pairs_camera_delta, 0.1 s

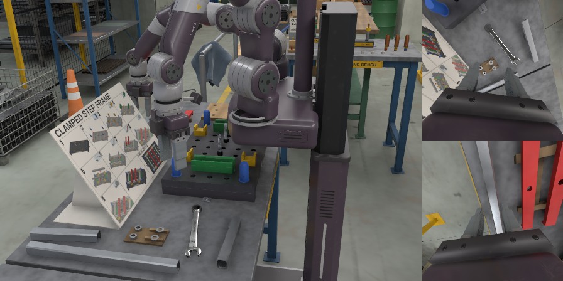R -270 -111 1757, 3 91 41, 97 7 -23, 41. L -91 45 1071, 4 91 41, 58 31 -75, 55. Base. Camera 643, -3 -91 -40

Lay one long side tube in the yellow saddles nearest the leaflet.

R: position x=+0 y=+2 z=-1 rotation rx=+0.0 ry=+0.0 rz=-0.1 | L: position x=-1 y=+0 z=+0 rotation rx=+0.0 ry=+0.0 rz=-0.1 | base forward=+0 left=+0 turn_left=+0.0
